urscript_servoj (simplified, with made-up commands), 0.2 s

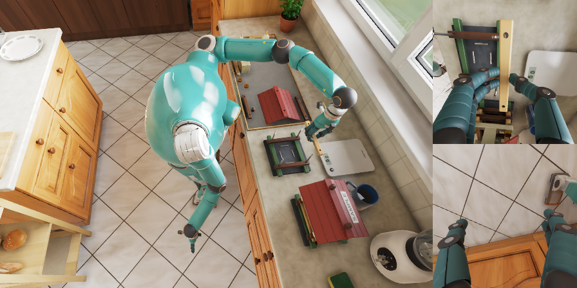R joints 33 0 142 66 164 53 -34, 3 -435 414, 1 0 -100, 0 100 0, 126, tips 0 -75 146, 12 74 147, -12 74 147. L joints 119 16 -83 50 -68 93 72, 511 -91 1051, -5 -1 -100, 97 22 -5, 12, tips 0 14 145, 12 -15 146, -12 -15 146. Torso joints 467. Base. Camera 149 -631 1866, -4 50 -86, 100 8 0
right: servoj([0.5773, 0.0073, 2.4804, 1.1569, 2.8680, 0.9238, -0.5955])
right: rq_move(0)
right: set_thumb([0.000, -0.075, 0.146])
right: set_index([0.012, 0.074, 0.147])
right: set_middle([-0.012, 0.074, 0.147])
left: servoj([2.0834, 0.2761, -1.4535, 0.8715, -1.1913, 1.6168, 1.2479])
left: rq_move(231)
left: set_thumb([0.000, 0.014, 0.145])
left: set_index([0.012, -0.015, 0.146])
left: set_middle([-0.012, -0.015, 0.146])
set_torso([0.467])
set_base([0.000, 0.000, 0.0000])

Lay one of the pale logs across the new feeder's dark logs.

left: servoj([2.0789, 0.2808, -1.4490, 0.8919, -1.1844, 1.6143, 1.2629])
left: rq_move(255)
left: set_thumb([0.000, -0.008, 0.134])
left: set_index([0.012, 0.005, 0.137])
left: set_middle([-0.012, 0.006, 0.137])
set_base([0.000, 0.000, 0.0001])
